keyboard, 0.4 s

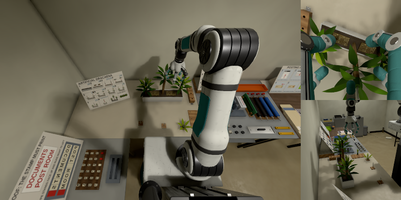R 184 626 604, 1 100 0, -84 1 54, 86, tips 0 -51 146, 48 -15 146, 30 41 147, -30 41 147, -48 -16 146. Base. Head 0 57. Camera 1048, 0 84 54, 100 0 0

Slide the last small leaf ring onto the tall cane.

> d36 f58 s65 q4 z35 thumb 0 -14 0 index 13 -5 0 middle 8 12 0 ring -8 12 0 little -14 -4 0
